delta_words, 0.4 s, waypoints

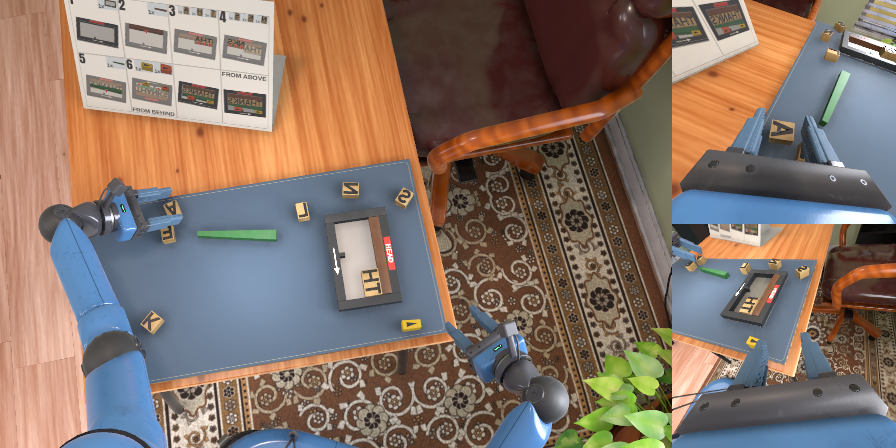R 243 1361 264, -46 57 68, 83 0 56, 46. L -334 1419 513, 77 53 35, 41 1 -91, 52. Base. Camera 2211, 0 95 32, 100 0 0

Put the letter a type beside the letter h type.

R right 0 L right 1 down 5 near 1 tipaway 0 close 23 B500500500
